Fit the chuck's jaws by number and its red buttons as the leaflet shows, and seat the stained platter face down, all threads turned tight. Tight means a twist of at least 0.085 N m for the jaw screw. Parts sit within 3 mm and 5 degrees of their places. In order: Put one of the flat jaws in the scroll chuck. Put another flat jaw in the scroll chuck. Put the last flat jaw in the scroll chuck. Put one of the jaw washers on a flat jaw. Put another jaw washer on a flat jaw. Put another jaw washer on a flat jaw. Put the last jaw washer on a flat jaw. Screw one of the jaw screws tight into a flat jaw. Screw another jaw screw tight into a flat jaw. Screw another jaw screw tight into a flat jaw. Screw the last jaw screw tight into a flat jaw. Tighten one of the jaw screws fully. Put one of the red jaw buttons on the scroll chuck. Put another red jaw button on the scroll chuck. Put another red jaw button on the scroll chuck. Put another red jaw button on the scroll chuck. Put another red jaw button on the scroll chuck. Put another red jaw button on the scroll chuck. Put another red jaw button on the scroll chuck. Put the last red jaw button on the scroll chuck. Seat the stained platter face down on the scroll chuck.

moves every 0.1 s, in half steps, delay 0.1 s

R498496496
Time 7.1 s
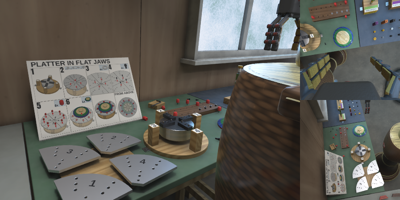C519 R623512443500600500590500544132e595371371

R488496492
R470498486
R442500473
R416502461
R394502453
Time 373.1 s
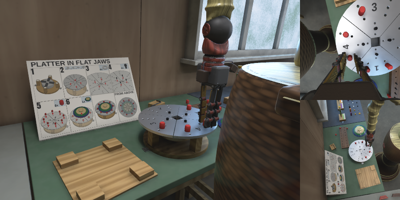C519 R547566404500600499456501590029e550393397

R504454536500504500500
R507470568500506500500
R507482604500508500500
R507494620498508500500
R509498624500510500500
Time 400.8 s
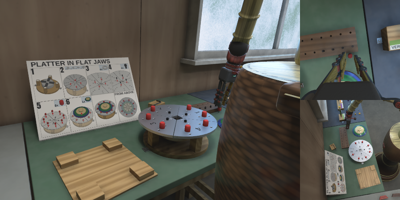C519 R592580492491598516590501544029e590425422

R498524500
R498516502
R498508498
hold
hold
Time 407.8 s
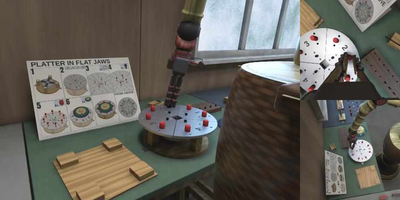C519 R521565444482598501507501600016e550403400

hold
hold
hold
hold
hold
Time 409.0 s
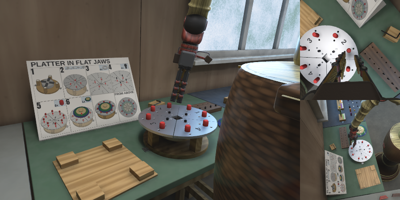C519 R530559445484599501515502599034e555398398

R624500511496528492500
R624498511496528492500
R624498511496528492500
R624498509498528492500
R622498511498528490500
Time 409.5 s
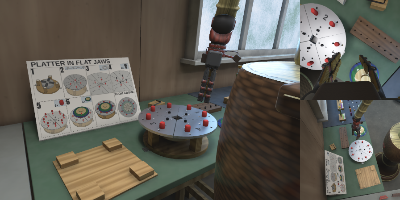C519 R560559448489599501538504592067e571396401

R622498511498528490500
R622498511496528490500
R618504511496528490500
R596526507498526490500
R570550507500524492500
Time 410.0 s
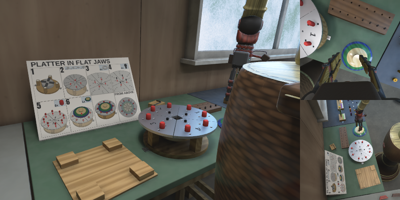C519 R591559451495600500559503581066e588398402

R540566500500518494500
R520566500500510494500
R506554496500504496500
R500536498
R500514498
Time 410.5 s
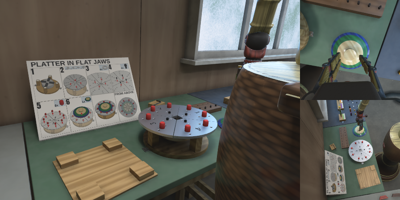C519 R601574452499600499569501572067e594409410

hold
hold
hold
R498498498
hold
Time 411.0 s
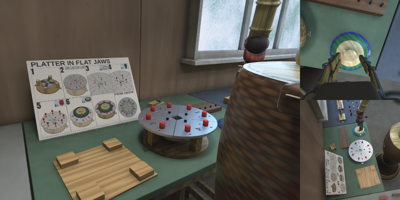C519 R601576452499600500569501572067e594411411

hold
R496496498
hold
hold
hold
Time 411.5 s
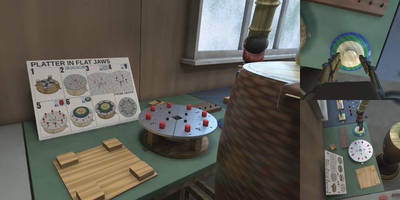C519 R601576453499600500569501572067e593411411

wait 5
R500496496
hold
hold
hold
R500510496
R502524496500500498500
R502530496
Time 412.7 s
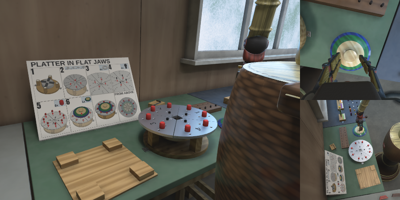C519 R601577452499600500569501572067e594412411

R500524498
R500512498
hold
hold
R498496496502500500481
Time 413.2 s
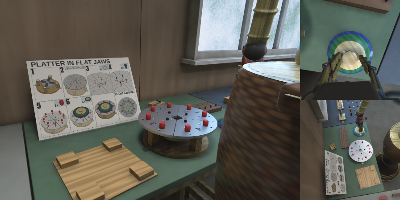C519 R601583452500600499569500572067e594416413

hold
hold
hold
hold
hold
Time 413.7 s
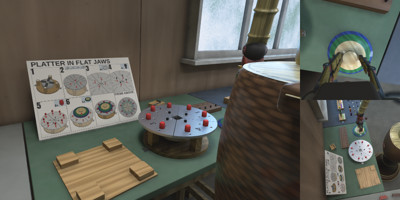C519 R601583452500600500569500572061e594416413

hold
hold
hold
R500496498500500500495
hold
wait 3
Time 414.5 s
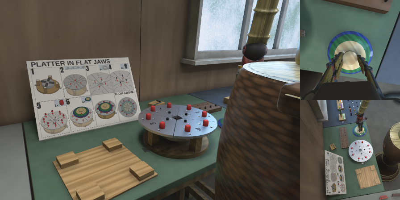C519 R601583452500600500569500572051e594416413

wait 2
R498478496
R496454496
R488424494
R480408488
R472400486
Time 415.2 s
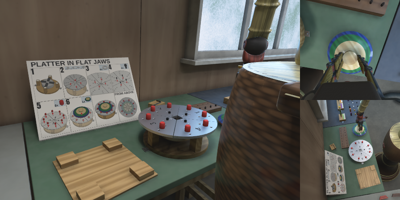C519 R600575452500600500569500572051e593410410

R466400484
R456412480
R448430475
R432456467
R418474461
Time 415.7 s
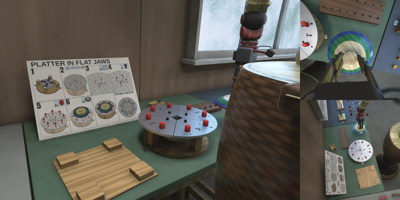C519 R591554448500600501569499572051e585392398

R408488457
R406492455
R404496455
R404496453
R404496455
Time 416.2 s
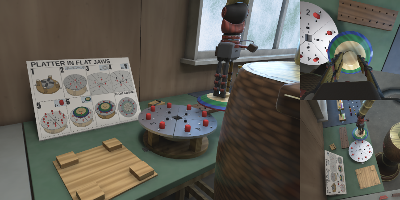C519 R569551438501600500569499572051e572387392

R404496453
R404496455
R406496455
R406496455
R408496457
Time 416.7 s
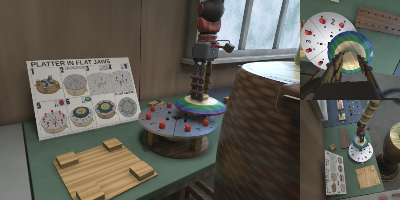C519 R545551427501600501569499572051e557386386

R416496461
R430498467
R454502478
R478508488
R494506496
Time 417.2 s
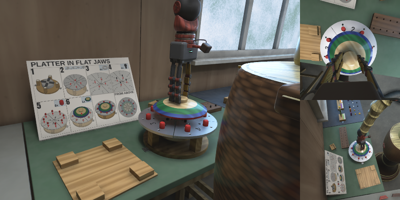C519 R526551419501600500569499572051e546386382

hold
hold
hold
hold
hold
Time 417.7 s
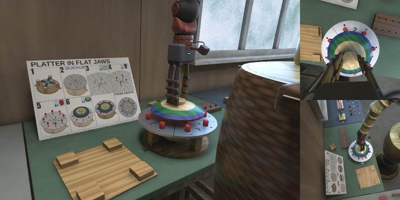C519 R525552418500600500569500572051e545387382

R504496500
R506496502
hold
R504496500
hold
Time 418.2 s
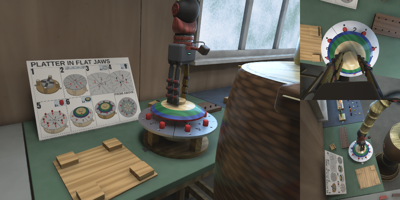C519 R525552419500600500569500572051e545387382

hold
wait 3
R504502500
R504508500498502500500
R504512498
R502510500
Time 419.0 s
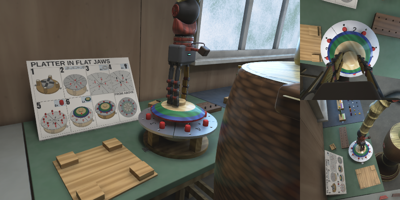C519 R525554419500600500570500572051e545388383

R502512498
R502514498
R504516498
R502514500
hold
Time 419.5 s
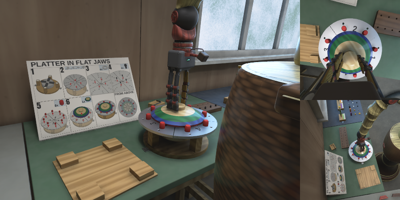C519 R525558419500600499570501572051e543391386

R502500498
R504498498
hold
hold
R504500498500498500517
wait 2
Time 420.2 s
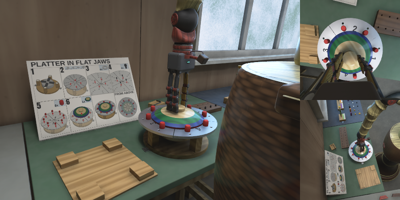C519 R525559419500600499570500572051e543392387

R502498498500500500500
hold
hold
hold
hold
R504478500
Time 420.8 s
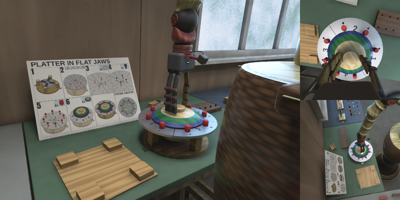C519 R525560419500600499569500572068e543392387

R504458498500500500522
R506438494
R510432484
R518426468
R526424454
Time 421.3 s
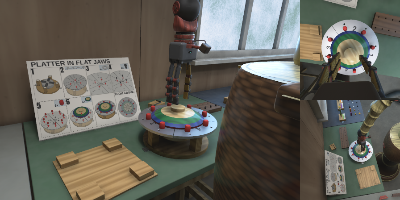C519 R526550417500600500569500572069e546384380

R529428450
R526438454
R520454466
R514470478
R508486490
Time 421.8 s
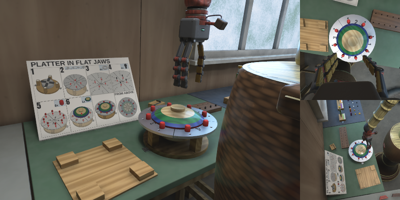C519 R532534407500600500569500572090e555372364

hold
hold
hold
hold
hold
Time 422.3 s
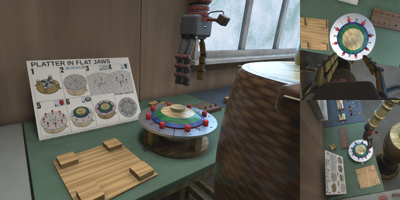C519 R532532406500600499569500572090e556371362

R504496498
hold
hold
hold
hold
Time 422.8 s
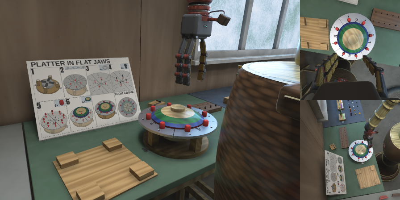C519 R532532405500600499569500572090e556371362

hold
hold
hold
hold
hold
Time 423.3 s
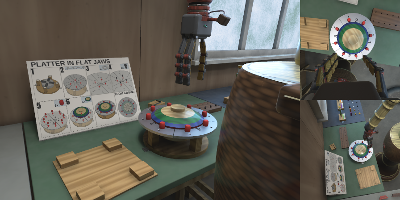C519 R532532405500600499569500572090e556371362

done
